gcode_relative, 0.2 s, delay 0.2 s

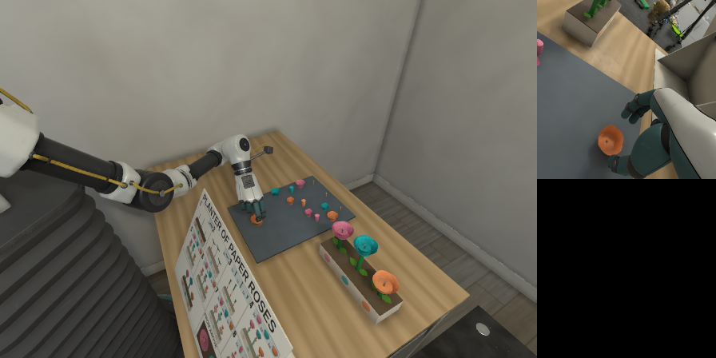R 412 -416 70, 0 0 -100, -75 -66 0, 55, tips 15 12 125, 23 82 125, 6 82 125, -10 40 66, -22 39 59. Base. Camera -125 -694 697, 71 30 -63, 35 -93 -5

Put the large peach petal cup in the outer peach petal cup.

G91 G1 X0.0 Y0.2 Z-15.1
